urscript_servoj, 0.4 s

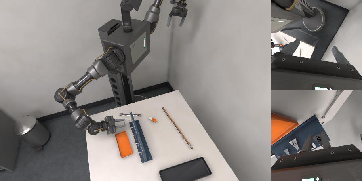R joints 122 128 -129 110 -58 39 49, 267 -470 79, 53 75 -40, -67 66 34, 29. L joints -7 138 47 127 -60 70 140, 293 269 439, -19 -19 -96, 53 80 -26, 110. Torso joints 705. Base. Camera 705 -869 1029, -40 54 -74, 85 52 -8
servoj([2.1266, 2.2416, -2.2524, 1.9189, -1.0084, 0.6797, 0.8473]) # right
rq_move(187) # right
servoj([-0.1238, 2.4062, 0.8276, 2.2150, -1.0400, 1.2184, 2.4494]) # left
rq_move(0) # left
set_torso([0.705])
set_base([0.000, 0.000, 0.0000])

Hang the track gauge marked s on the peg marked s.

servoj([2.1508, 2.2408, -2.2772, 1.9404, -0.9918, 0.6503, 0.8725]) # right
rq_move(200) # right
set_base([0.000, 0.000, -0.0001])
